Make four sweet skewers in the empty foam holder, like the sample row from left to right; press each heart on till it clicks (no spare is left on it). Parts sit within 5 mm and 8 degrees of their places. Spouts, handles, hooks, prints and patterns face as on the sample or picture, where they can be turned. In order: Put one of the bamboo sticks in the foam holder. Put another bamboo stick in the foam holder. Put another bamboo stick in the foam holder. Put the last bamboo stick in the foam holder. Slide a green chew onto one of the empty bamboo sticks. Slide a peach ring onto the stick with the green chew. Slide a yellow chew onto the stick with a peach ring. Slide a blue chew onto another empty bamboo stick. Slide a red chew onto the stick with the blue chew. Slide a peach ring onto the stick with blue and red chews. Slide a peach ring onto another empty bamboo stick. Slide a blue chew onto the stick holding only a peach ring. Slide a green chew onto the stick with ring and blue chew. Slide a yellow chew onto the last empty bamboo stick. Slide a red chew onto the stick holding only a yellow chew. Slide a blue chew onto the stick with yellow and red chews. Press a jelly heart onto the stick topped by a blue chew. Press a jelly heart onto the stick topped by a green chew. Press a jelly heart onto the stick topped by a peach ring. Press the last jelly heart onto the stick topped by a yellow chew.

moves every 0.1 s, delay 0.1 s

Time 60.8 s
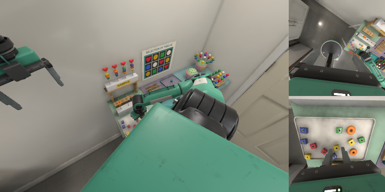C549 R494688348500600500572500569029e583605356 L423568304501600500560500580110e380525222

R499513498500497500500
R499514498
R500511499
R501507499
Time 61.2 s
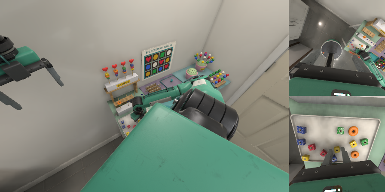C549 R494693348500600500570500571029e582608355 L423568304501600500560500580110e380525222

R500504498
hold
hold
R500499499500500500489
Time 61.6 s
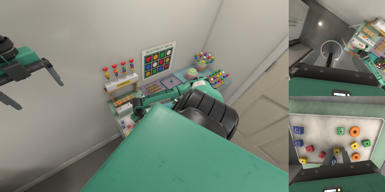C549 R494695348500600500570500571029e581609355 L423568304501600500560500580110e380525222

hold
hold
hold
R500496499
R500485499
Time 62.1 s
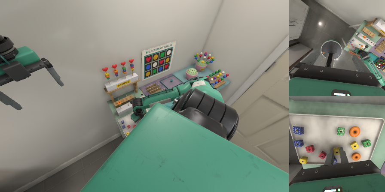C549 R494695348500600500570500571020e581608355 L423568304501600500560500580110e380525222

R499472500
R491462505500501500500
R481459512500503500500
R473459517500505500500
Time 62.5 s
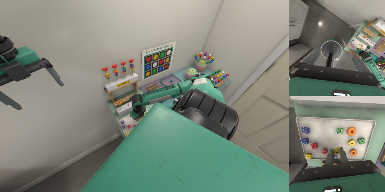C549 R491683349499600500571500570020e580604358 L423568304501600500560500580110e379525222

R468461519500506500497
R467462520500506500500
R467462520500506500500
R467462520500506500500
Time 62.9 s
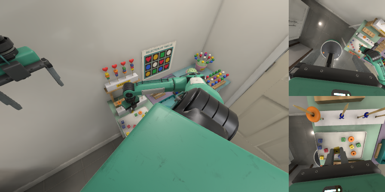C549 R478667358500600500577500564020e570607361 L423568304501600500560500580110e380525222

R467462520500506500500
R467463520500505500500
R469464519500505500500
R475471515501504500500
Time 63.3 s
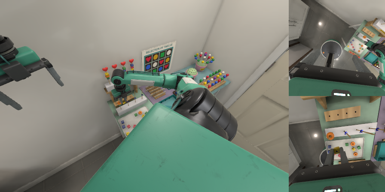C549 R464651367500600500582500557020e554609365 L424568304501600500560500580110e380525222

R482479510501503500500
R491488505
hold
hold
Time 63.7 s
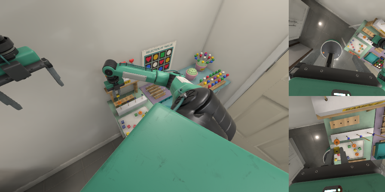C549 R458644372500600500584500554020e549608366 L424568304501600500560500580110e380525222

hold
R500510499500501500500
R500519499
R500520499
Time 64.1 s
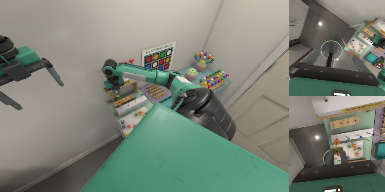C549 R458647372500600500584500554020e549610365 L424568304501600500560500580110e380525222

R500515499
R500520498
R500528498
R500529498
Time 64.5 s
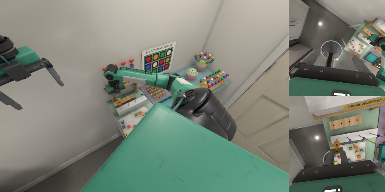C549 R457655372500600500584500554020e549613364 L424568304501600500560500580110e380525223

R500524498
R500515499
hold
hold
